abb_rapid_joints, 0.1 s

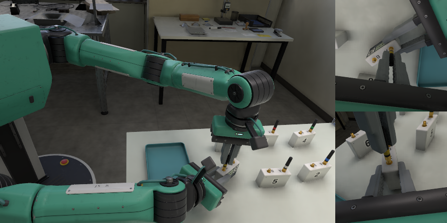R joints 73 -8 -66 37 -63 42 -65, 787 242 41, 20 92 -33, 98 -21 0, 25. L joints 85 20 -60 49 67 -108 145, 788 249 99, 0 0 -100, -85 -53 0, 7. Torso joints 443. Camera 876 -177 517, -46 68 -57, 80 59 7
T_ROB_R: MoveAbsJ [72.7,-7.5,-65.6,37.4,-62.7,41.6,-64.9], vmax, fine, tool0;
T_ROB_R: g_MoveTo 24.6;
T_ROB_L: MoveAbsJ [85.5,20.2,-59.6,48.8,66.6,-108.1,145.5], vmax, fine, tool0;
T_ROB_L: g_MoveTo 7.3;
Set_torso [443.2];

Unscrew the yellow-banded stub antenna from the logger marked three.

T_ROB_R: MoveAbsJ [72.7,-7.6,-65.7,37.2,-62.8,41.6,-64.8], vmax, fine, tool0;
T_ROB_R: g_MoveTo 0.3;
T_ROB_L: MoveAbsJ [85.0,19.7,-57.5,48.6,64.9,-109.1,161.6], vmax, fine, tool0;
T_ROB_L: g_MoveTo 0.3;
